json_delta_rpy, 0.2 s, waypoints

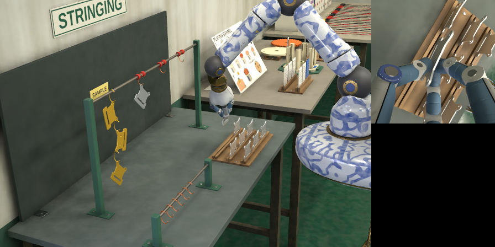R 524 -32 138, 5 -47 -88, -100 -7 -2, 0, tips 0 -9 147, 6 4 146, -6 4 146. Base. Camera -136 1674 855, 40 -83 -38, -91 -42 -4

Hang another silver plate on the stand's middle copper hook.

{"arm": {"position": {"x": 16.7, "y": 11.6, "z": 18.9}, "rotation": {"roll": 10.1, "pitch": -4.0, "yaw": 10.3}, "thumb": {"thumb_x": 0.0, "thumb_y": 13.6, "thumb_z": -7.5}, "index": {"index_x": -13.0, "index_y": -10.8, "index_z": -9.9}, "middle": {"middle_x": 13.0, "middle_y": -10.8, "middle_z": -9.9}}, "base": {"forward": -0.2, "left": 0.0, "turn_left": 0.0}}
